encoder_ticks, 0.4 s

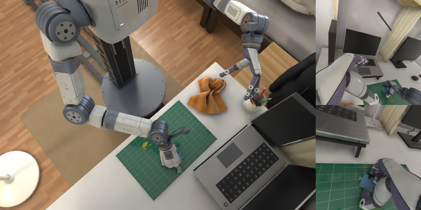R joints 18 23 -41 87 -1 -62 78, 572 -163 4, 11 24 -96, 87 -49 -2, 29, tips 16 16 107, 16 77 108, 6 44 74, -10 41 65, -22 40 58. L joints 16 34 -10 118 66 -60 47, 525 125 317, 0 -84 -54, -100 1 -3, 96, tips 15 12 123, 21 -106 124, 4 -106 125, -13 -107 122, -28 -104 102. Torso joints 728. Base. Camera 581 -301 1092, -23 21 -95, 66 75 1
2258,2310,1587,3037,2038,1348,2940,29,16,16,107,16,77,108,6,44,74,-10,41,65,-22,40,58,2226,2440,1934,3390,2794,1371,2579,96,15,12,123,21,-106,124,4,-106,125,-13,-107,122,-28,-104,102,728,0,0,2048

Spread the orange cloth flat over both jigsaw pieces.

2264,2320,1587,3151,2050,1238,2937,29,16,16,107,16,77,108,6,44,74,-10,40,66,-22,39,59,2225,2440,1934,3389,2794,1372,2578,96,15,12,123,21,-106,124,4,-106,125,-13,-107,122,-28,-104,102,729,0,0,2048
